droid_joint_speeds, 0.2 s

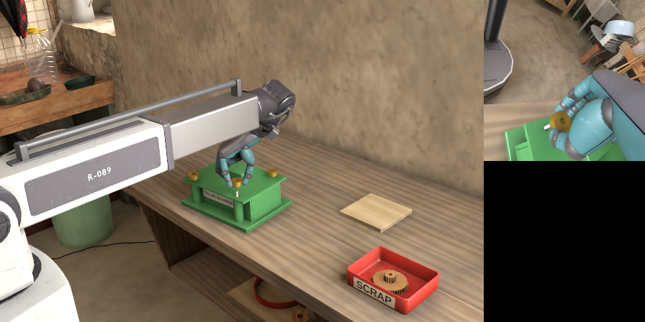R joints 8 88 226 28 -113 -129, 671 -13 129, 0 0 -100, -60 80 0, 21, tips 15 28 122, 24 63 123, 6 64 123, -8 29 64, -17 31 56. Torso joints 659. Base. Camera -258 -791 743, 70 57 -42, 60 -79 -7

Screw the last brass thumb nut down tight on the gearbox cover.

[0.02, -0.04, -0.002, 0.03, 0.03, -0.04, 0.94, 0.000, 0.000, 0.000, 0.000, 0.000, 0.000, 0.000, 0.000, 0.000, 0.000, 0.000, 0.000, 0.000, 0.000, 0.000, 0.000, 0.000, 0.000, 0.00]
